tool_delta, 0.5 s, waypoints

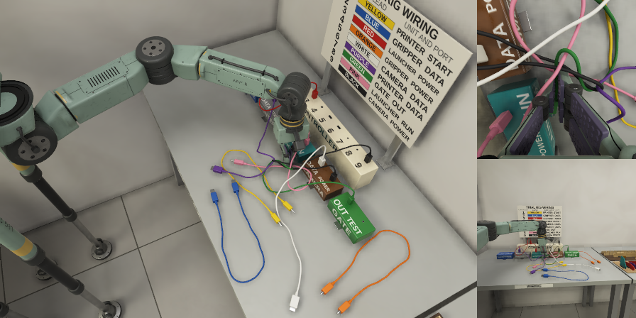R 146 859 606, 5 99 -10, -98 3 -20, 3. Base. Camera 896, 0 82 57, 100 0 0

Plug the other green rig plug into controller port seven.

R478519476497478450497 B500500500
